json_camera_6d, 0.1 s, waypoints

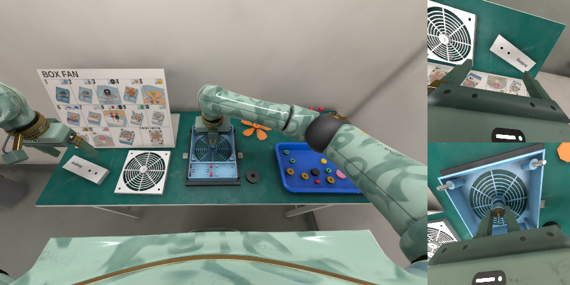R -4 -5 591, 0 53 85, 100 -2 2, 26. L -437 32 476, 0 53 85, -100 0 0, 110. Base. Camera 564, 0 -53 -85
{"right": {"position": [-0.004, -0.005, 0.591], "rotation": [-0.023, -0.848, 0.529, 1.000, -0.017, 0.016], "gripper": 0.026}, "left": {"position": [-0.437, 0.032, 0.476], "rotation": [-0.001, 0.847, -0.532, -1.000, 0.001, 0.003], "gripper": 0.110}, "base": [0.000, 0.000, 0.000]}

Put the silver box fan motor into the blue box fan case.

{"right": {"position": [-0.004, 0.002, 0.600], "rotation": [-0.023, -0.850, 0.527, 1.000, -0.019, 0.013], "gripper": 0.017}, "left": {"position": [-0.436, 0.032, 0.476], "rotation": [0.000, 0.845, -0.535, -1.000, 0.001, 0.003], "gripper": 0.110}, "base": [0.000, 0.000, 0.000]}
